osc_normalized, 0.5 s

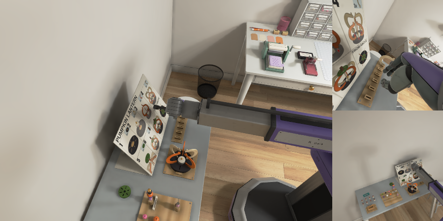R 696 -350 162, 0 -2 -100, -37 -93 2, 15, tips 15 33 122, 23 63 123, 7 63 123, -8 32 76, -18 32 68. Base. Camera 803 346 1070, -5 -62 -78, -100 7 1

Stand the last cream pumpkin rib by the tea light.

[-0.252, -0.612, -0.117, 0.027, 0.002, 0.123, 0.67, 0.000, 0.000, 0.000, 0.000, -0.007, 0.000, 0.000, 0.000, 0.000, 0.000, 0.000, 0.006, -0.004, 0.000, 0.007, 0.000, 0.000, 0.000]
